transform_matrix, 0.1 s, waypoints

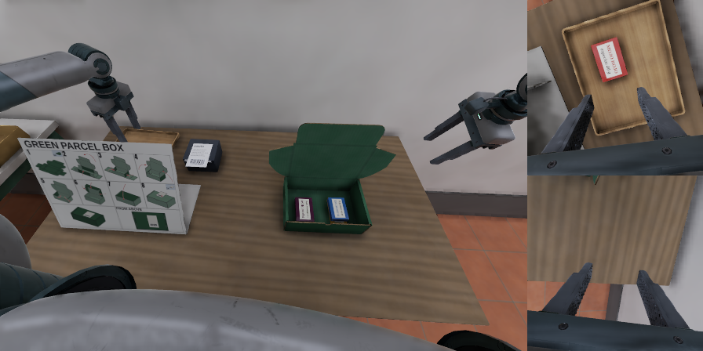R 615 -429 199, 24 10 -97, 96 10 25, 70. L 601 593 131, 0 15 -99, 100 -10 -2, 68. Base. Head 9 54. Camera 125 11 642, 57 9 -81, 16 -99 0
right matrix: -0.119 0.963 0.241 0.615 0.991 0.099 0.096 -0.429 0.068 0.250 -0.966 0.199; gripper: 0.070
left matrix: 0.098 0.995 -0.003 0.601 0.984 -0.096 0.151 0.593 0.150 -0.017 -0.989 0.131; gripper: 0.068
base: 0.000 0.000 0.000
head: 0.158 0.949

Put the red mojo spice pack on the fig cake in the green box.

right matrix: -0.115 0.963 0.244 0.615 0.991 0.095 0.092 -0.430 0.066 0.253 -0.965 0.200
left matrix: 0.006 1.000 -0.007 0.603 0.986 -0.005 0.167 0.655 0.167 -0.008 -0.986 0.090
head: 0.157 0.949
